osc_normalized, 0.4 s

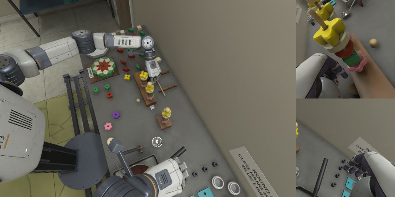R 574 -199 278, 0 0 -100, 98 20 0, 70, tips 15 5 124, 21 89 126, 4 90 126, -12 90 121, -28 92 108. L 626 287 41, -9 -2 -100, -21 98 0, 25, tips 15 -19 125, 15 -75 126, 6 -43 74, -10 -40 66, -22 -39 59. Camera 536 -194 773, 7 44 -89, 98 -18 -1

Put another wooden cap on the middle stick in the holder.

[0.000, 0.000, 0.000, 0.000, 0.000, 0.000, -0.46, 0.000, 0.000, 0.000, 0.000, 0.000, 0.000, 0.000, 0.000, 0.000, 0.000, 0.000, 0.000, 0.000, 0.000, 0.000, -0.002, -0.001, -0.125, 0.000, 0.002, 0.008, 0.73, 0.001, -0.032, 0.000, 0.001, 0.040, 0.000, 0.000, 0.000, 0.000, 0.000, 0.000, 0.000, 0.000, 0.000, 0.000]
